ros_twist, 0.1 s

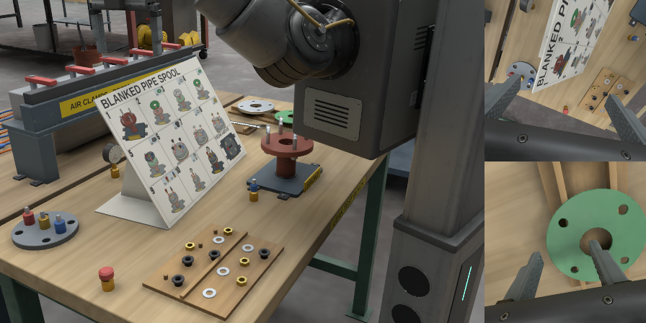R 369 -313 45, 0 0 -100, 17 -98 0, 60. L 425 330 356, -1 0 -100, -87 -50 1, 110. Base. Camera -389 804 541, 65 -63 -42, -69 -72 0

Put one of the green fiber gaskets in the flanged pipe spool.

right_twist: {linear: {x: -0.005, y: 0.001, z: -0.036}, angular: {x: 0.00, y: 0.00, z: 0.00}}
right_gripper: {position: 0.060}
left_twist: {linear: {x: 0.000, y: 0.000, z: 0.000}, angular: {x: 0.00, y: 0.00, z: 0.00}}
left_gripper: {position: 0.110}
cmd_vel: {linear: {x: 0.000, y: 0.000}, angular: {z: 0.00}}
